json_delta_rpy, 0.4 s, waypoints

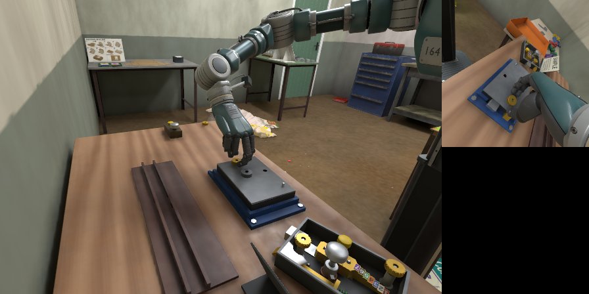R 523 -68 66, 1 0 -100, -42 91 0, 31, tips 15 23 124, 23 70 125, 6 70 126, -10 40 66, -21 39 60. Base. Camera 667 450 361, -17 -88 -45, -98 17 4

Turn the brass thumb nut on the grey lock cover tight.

{"arm": {"position": {"x": -0.1, "y": 0.6, "z": 0.3}, "rotation": {"roll": 0.1, "pitch": 0.2, "yaw": 53.2}, "thumb": {"thumb_x": -0.6, "thumb_y": -0.3, "thumb_z": -0.8}, "index": {"index_x": 0.0, "index_y": 0.1, "index_z": 0.0}, "middle": {"middle_x": 0.0, "middle_y": -0.1, "middle_z": 0.0}, "ring": {"ring_x": 0.0, "ring_y": 0.0, "ring_z": -0.1}, "little": {"little_x": 0.2, "little_y": -0.1, "little_z": 0.0}}, "base": {"forward": 0.1, "left": 0.0, "turn_left": 0.0}}
